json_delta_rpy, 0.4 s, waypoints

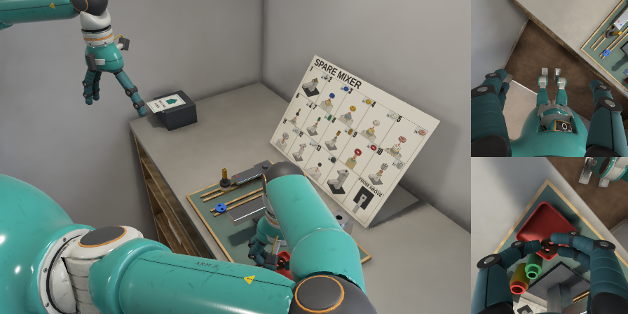R 336 -407 59, 0 0 -100, -19 98 0, 18, tips 0 -20 130, 12 10 130, -12 19 131. L 436 49 282, 0 0 -100, 0 -100 0, 126, tips 0 75 145, 12 -74 147, -12 -74 147. Base. Camera -107 -548 714, 69 37 -62, 45 -89 -3

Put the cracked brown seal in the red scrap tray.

{"right": {"position": {"x": -1.9, "y": -1.5, "z": -0.3}, "rotation": {"roll": -0.1, "pitch": 0.1, "yaw": 0.2}, "grip": 0.02, "thumb": {"thumb_x": 0.0, "thumb_y": 3.0, "thumb_z": -1.3}, "index": {"index_x": 0.0, "index_y": -1.3, "index_z": -0.7}, "middle": {"middle_x": 0.0, "middle_y": -4.0, "middle_z": -1.3}}, "left": {"position": {"x": 0.1, "y": 0.0, "z": -0.1}}, "base": {"forward": 0.0, "left": 0.1, "turn_left": 0.0}}
